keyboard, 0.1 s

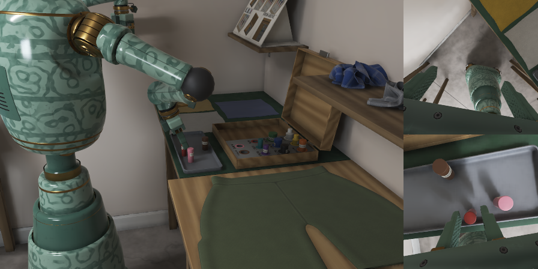R -70 576 1318, 34 94 10, 27 0 -96, 34. L -350 290 1806, 0 100 0, 72 0 -70, 110. Base. Camera 630, 0 38 92, 100 1 0

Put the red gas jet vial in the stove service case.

R> f2
